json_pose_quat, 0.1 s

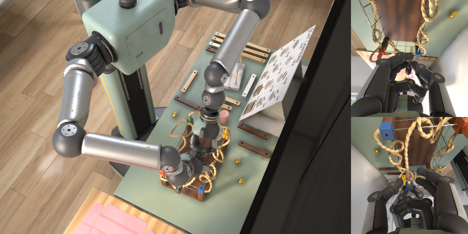R 535 -179 211, -19 55 -81, -94 -33 0, 26, tips 0 -23 145, 23 24 147, 0 21 147, -23 -21 97. L 524 -145 221, 14 -42 -90, 95 32 0, 4, tips 0 12 146, 23 -1 142, 0 -9 146, -23 22 97. Base. Camera 928 -590 1442, -40 34 -85, 72 69 -6
{"right": {"position": [0.535, -0.179, 0.211], "rotation": [0.178, -0.777, 0.550, 0.250], "gripper": 0.026, "thumb": [0.000, -0.023, 0.145], "index": [0.023, 0.024, 0.147], "middle": [0.000, 0.021, 0.147], "ring": [-0.023, -0.021, 0.097]}, "left": {"position": [0.524, -0.145, 0.221], "rotation": [0.185, 0.567, 0.792, -0.133], "gripper": 0.004, "thumb": [0.000, 0.012, 0.146], "index": [0.023, -0.001, 0.142], "middle": [0.000, -0.009, 0.146], "ring": [-0.023, 0.022, 0.097]}, "base": [0.000, 0.000, 0.000]}

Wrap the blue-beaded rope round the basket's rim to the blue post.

{"right": {"position": [0.536, -0.184, 0.214], "gripper": 0.027, "index": [0.023, 0.025, 0.146], "ring": [-0.023, -0.021, 0.098]}, "left": {"position": [0.525, -0.143, 0.221], "gripper": 0.000, "thumb": [0.000, 0.009, 0.144], "middle": [0.000, -0.004, 0.144], "ring": [-0.023, 0.022, 0.098]}}
